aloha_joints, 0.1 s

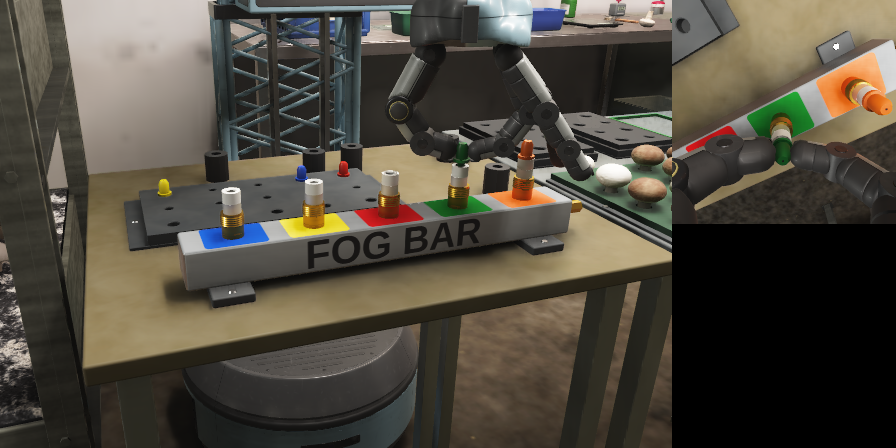R joints 15 50 22 88 -22 45 -48, 816 -1 104, 2 2 -100, 45 89 3, 9, tips 0 -18 158, 30 101 173, 0 14 160, -30 111 168. Torso joints 602. Camera 1384 -299 293, -89 25 -39, 27 96 0
[0.267, 0.876, 0.388, 1.541, -0.390, 0.780, -0.831, 0.06, 0.000, -0.018, 0.158, 0.030, 0.101, 0.173, 0.000, 0.014, 0.160, -0.030, 0.111, 0.168, 0.602]

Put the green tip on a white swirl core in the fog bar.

[0.266, 0.880, 0.386, 1.541, -0.392, 0.775, -0.830, 0.00, 0.000, -0.016, 0.157, 0.030, 0.101, 0.173, 0.000, 0.012, 0.159, -0.030, 0.112, 0.168, 0.602]
